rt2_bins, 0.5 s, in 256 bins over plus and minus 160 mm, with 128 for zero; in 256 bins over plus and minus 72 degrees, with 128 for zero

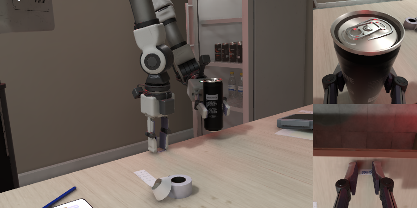R 526 -156 17, -6 4 -100, 66 75 -1, 23. L 668 -72 84, 38 -84 -38, -91 -41 0, 50. Camera 706 -997 311, -20 96 -21, 98 19 -6

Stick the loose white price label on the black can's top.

0 128 129 129 128 128 128 194 128 129 128 128 128 128 143
